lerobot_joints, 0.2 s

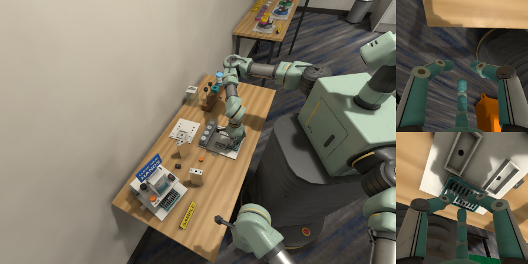R joints 79 45 -97 131 -134 106 -6, 342 -194 60, -8 -5 -100, -51 -85 9, 26, tips 0 -23 147, 17 10 146, -17 10 147. L joints 90 57 -92 120 -125 107 -61, 420 273 140, 0 0 -100, 0 -100 0, 34, tips 0 25 147, 22 -12 147, -22 -13 147. Torso joints 306. Base. Camera 528 361 884, 0 -61 -79, -99 9 -7
{"right_j1.pos": 79.1, "right_j2.pos": 45.4, "right_j3.pos": -97.0, "right_j4.pos": 130.7, "right_j5.pos": -134.5, "right_j6.pos": 105.6, "right_j7.pos": -6.0, "right_grip.pos": 18, "right_thumb_x.pos": 0.0, "right_thumb_y.pos": -23.2, "right_thumb_z.pos": 146.9, "right_index_x.pos": 17.2, "right_index_y.pos": 10.1, "right_index_z.pos": 146.4, "right_middle_x.pos": -17.5, "right_middle_y.pos": 9.9, "right_middle_z.pos": 146.7, "left_j1.pos": 89.9, "left_j2.pos": 57.1, "left_j3.pos": -92.1, "left_j4.pos": 120.3, "left_j5.pos": -125.3, "left_j6.pos": 106.8, "left_j7.pos": -60.8, "left_grip.pos": 24, "left_thumb_x.pos": 0.0, "left_thumb_y.pos": 25.1, "left_thumb_z.pos": 146.5, "left_index_x.pos": 21.6, "left_index_y.pos": -12.4, "left_index_z.pos": 146.8, "left_middle_x.pos": -21.7, "left_middle_y.pos": -12.6, "left_middle_z.pos": 146.7, "t1.pos": 305.7, "forward.pos": 0.0, "left.pos": 0.0, "turn_left.pos": 0.0}

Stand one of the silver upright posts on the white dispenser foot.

{"right_j1.pos": 85.5, "right_j2.pos": 44.4, "right_j3.pos": -92.7, "right_j4.pos": 125.1, "right_j5.pos": -127.5, "right_j6.pos": 109.4, "right_j7.pos": -7.9, "right_grip.pos": 31, "right_thumb_x.pos": 0.0, "right_thumb_y.pos": -30.6, "right_thumb_z.pos": 146.7, "right_index_x.pos": 25.8, "right_index_y.pos": 15.0, "right_index_z.pos": 146.4, "right_middle_x.pos": -26.0, "right_middle_y.pos": 14.8, "right_middle_z.pos": 146.8, "left_j1.pos": 89.9, "left_j2.pos": 57.1, "left_j3.pos": -92.1, "left_j4.pos": 120.3, "left_j5.pos": -125.3, "left_j6.pos": 106.8, "left_j7.pos": -60.8, "left_grip.pos": 24, "left_thumb_x.pos": 0.0, "left_thumb_y.pos": 25.1, "left_thumb_z.pos": 146.5, "left_index_x.pos": 21.9, "left_index_y.pos": -12.5, "left_index_z.pos": 146.9, "left_middle_x.pos": -22.0, "left_middle_y.pos": -12.7, "left_middle_z.pos": 146.8, "t1.pos": 305.8, "forward.pos": -0.3, "left.pos": -0.1, "turn_left.pos": 0.0}
